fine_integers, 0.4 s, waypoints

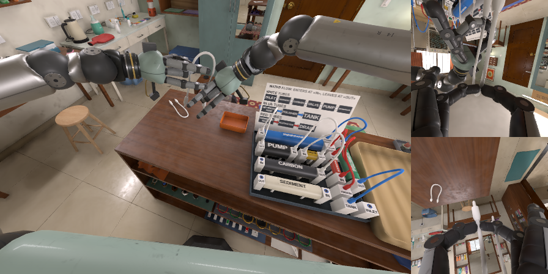R 579 59 1143, 4 72 -70, -96 22 17, 2, tips 0 -12 129, 23 90 139, 0 7 131, -23 90 139. L 563 87 1266, 48 -86 -17, 87 49 -2, 0, tips 0 12 130, 23 -78 145, 0 -6 133, -23 -87 141. Base. Head 6 50. Camera 132 8 1475, 63 6 -77, 10 -100 0
57852,5910,114275,-14946,20196,8182,154,0,-1197,12940,2303,8975,13925,0,727,13076,-2303,8992,13924,56315,8668,126619,9069,15703,-7854,18,0,1174,12995,2303,-7832,14487,0,-614,13270,-2303,-8712,14127,0,0,0,975,8811

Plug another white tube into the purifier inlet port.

58125,4061,114215,-15981,21165,6181,0,0,-216,12336,2303,8339,14287,0,-851,12095,-2303,8459,14201,54110,12601,127531,9063,15697,-7852,4420,0,3148,12877,2303,-10239,12906,0,-2946,13023,-2303,-9976,13168,0,4,2,975,8811
